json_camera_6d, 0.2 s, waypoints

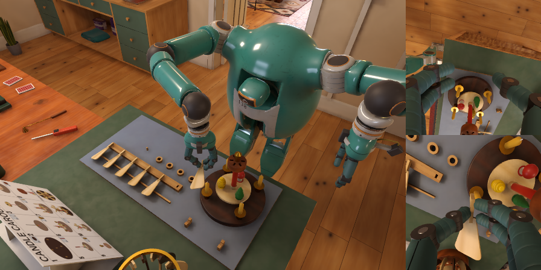R -2 90 844, 6 70 71, 100 -3 -6, 3, tips 0 -11 146, 12 8 146, -12 10 147. L 355 96 686, -1 72 70, -43 63 -65, 50, tips 0 34 145, 12 -33 147, -12 -33 147. Base. Camera 850, 0 -72 -69
{"right": {"position": [-0.002, 0.090, 0.844], "rotation": [0.024, -0.713, 0.701, 0.998, -0.027, -0.061], "gripper": 0.003, "thumb": [0.000, -0.011, 0.146], "index": [0.012, 0.008, 0.146], "middle": [-0.012, 0.010, 0.147]}, "left": {"position": [0.355, 0.096, 0.686], "rotation": [0.901, 0.306, -0.307, -0.433, 0.627, -0.647], "gripper": 0.050, "thumb": [0.000, 0.034, 0.145], "index": [0.012, -0.033, 0.147], "middle": [-0.012, -0.033, 0.147]}, "base": [0.000, 0.000, 0.000]}

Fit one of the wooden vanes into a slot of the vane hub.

{"right": {"position": [0.033, 0.069, 0.811], "rotation": [-0.127, -0.705, 0.698, 0.990, -0.130, 0.049], "gripper": 0.000, "thumb": [0.000, 0.000, 0.141], "index": [0.012, 0.001, 0.143], "middle": [-0.012, 0.000, 0.143]}, "left": {"position": [0.355, 0.096, 0.686], "rotation": [0.901, 0.307, -0.306, -0.433, 0.626, -0.648], "gripper": 0.050, "thumb": [0.000, 0.034, 0.145], "index": [0.012, -0.033, 0.147], "middle": [-0.012, -0.033, 0.147]}, "base": [0.000, 0.000, 0.000]}
